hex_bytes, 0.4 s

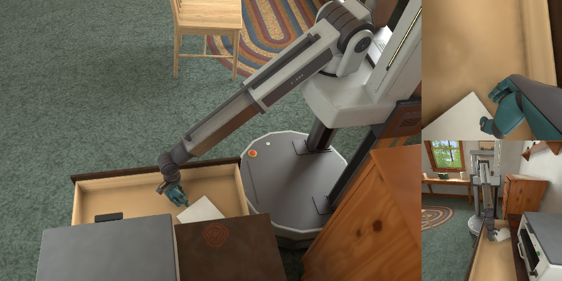R -89 1254 625, 58 71 -40, -58 70 41, 42, tips 15 19 122, 21 76 123, 4 75 123, -13 76 120, -27 71 108. Camera 1769, 2 80 60, 100 -2 0

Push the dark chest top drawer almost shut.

69C6A24BF82B872883BB080283A7FD80078E8008007BD8008007BE8007F47C5800
